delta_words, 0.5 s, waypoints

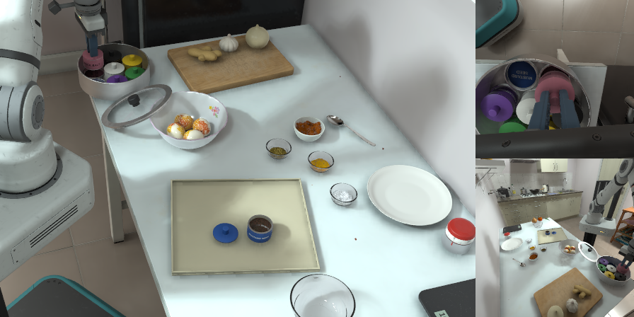R -329 1003 1510, 0 100 0, -47 0 88, 12. Base. Camera 1086, 5 67 74, 100 -7 0

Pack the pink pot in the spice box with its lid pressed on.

R down 31 near 1 cw 1 close 12 B500500500
